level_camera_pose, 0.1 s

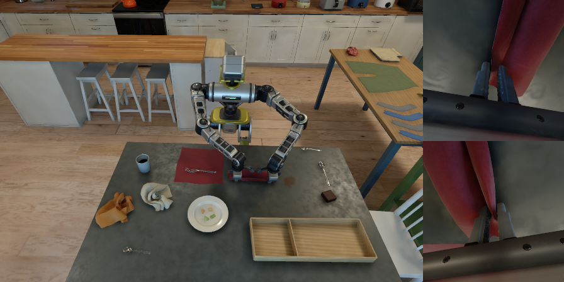R 141 1190 956, 1 99 17, -6 17 -98, 13. L 339 1189 939, 1 99 16, 6 -16 99, 13. Base. Camera 1210, -1 68 73, 100 1 0
R535797489501599517494517402013 L585797485501599516506484599013 B500500500

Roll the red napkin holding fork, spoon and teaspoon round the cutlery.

R535798486501599511494511401026 L585797482501599511507489599026
